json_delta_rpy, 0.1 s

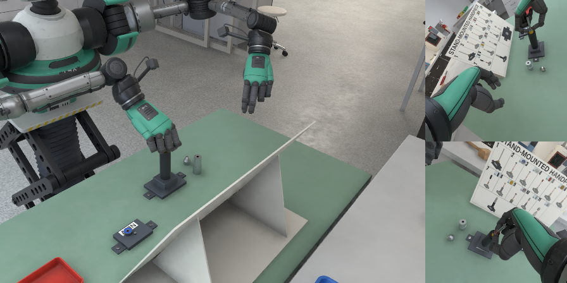R 504 12 119, 3 21 -98, 100 1 3, 3, tips 17 32 106, 19 57 107, 6 43 73, -10 40 65, -21 39 58. L 564 264 173, 1 -1 -100, -58 81 -1, 30, tips 15 -24 124, 24 -69 125, 7 -69 126, -10 -40 66, -21 -39 59. Base. Camera 1066 -528 656, -51 66 -55, 76 64 6

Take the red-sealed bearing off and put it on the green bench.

{"right": {"grip": 0.00, "thumb": {"thumb_x": 0.0, "thumb_y": 1.5, "thumb_z": -0.4}, "index": {"index_x": 0.3, "index_y": -1.8, "index_z": -0.5}, "middle": {"middle_x": 0.0, "middle_y": 0.1, "middle_z": -1.9}, "ring": {"ring_x": 0.6, "ring_y": -0.1, "ring_z": -1.5}, "little": {"little_x": 0.3, "little_y": 0.0, "little_z": -1.5}}}
